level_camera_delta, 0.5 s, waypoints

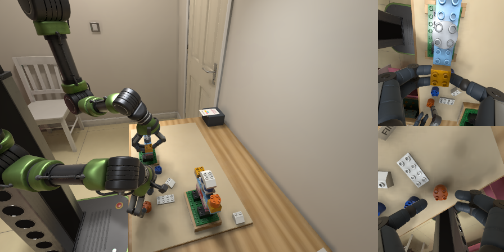R -123 551 351, 0 100 0, -27 0 -96, 48, tips 0 -33 129, 12 32 131, -12 32 131. L -150 497 563, -6 100 -3, 96 6 27, 25, tips 0 20 127, 12 -22 129, -12 -22 129. Base. Camera 601, 3 55 84, 100 -5 0

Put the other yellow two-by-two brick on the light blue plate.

R501500500500500500501t500500500i500501499m500500500 L499501500501500501485t500481488i500516493m500517493 B500500500
